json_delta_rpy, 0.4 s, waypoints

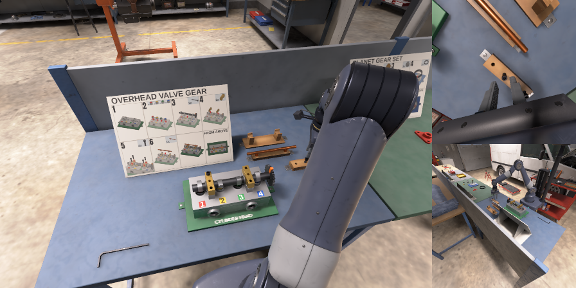R 465 -309 82, 1 0 -100, 87 -50 1, 26. Base. Head -11 46. Camera 20 136 666, 68 -14 -72, -20 -98 0

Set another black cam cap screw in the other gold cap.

{"arm": {"position": {"x": -0.9, "y": -1.8, "z": -31.5}, "rotation": {"roll": 0.0, "pitch": 0.0, "yaw": -0.5}}, "base": {"forward": 0.0, "left": -0.1, "turn_left": 0.0}}
